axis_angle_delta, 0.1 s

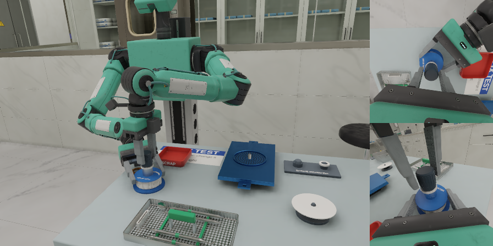R 746 217 31, 66 65 -37, 70 -71 1, 77. L 748 222 93, 0 0 -100, -98 18 0, 42. Base. Camera 1339 556 419, -89 -32 -33, -33 94 -5

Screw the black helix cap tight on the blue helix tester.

right position: 0.0 0.0 0.0; rotation: -0.94 0.35 0.01 0.2; gripper: 6.7
left position: -0.1 0.0 -0.1; rotation: -0.01 0.03 1.00 2.9
base: 0.0 0.0 0.0
